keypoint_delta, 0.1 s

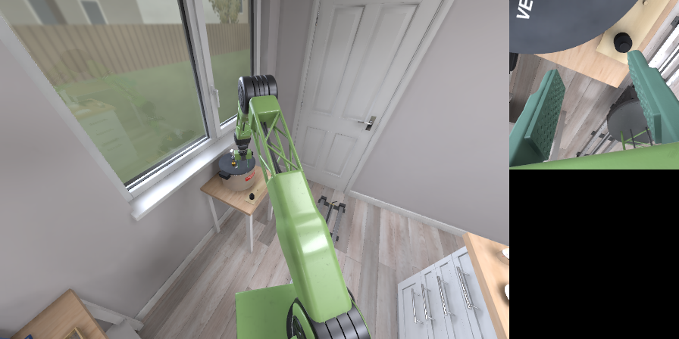R -79 784 925, 0 100 0, 99 1 16, 58. Base. Head -8 41. Camera 1048, 0 66 75, 100 0 0

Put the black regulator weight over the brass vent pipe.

R523511478503500487497500513 B500500500 E501500
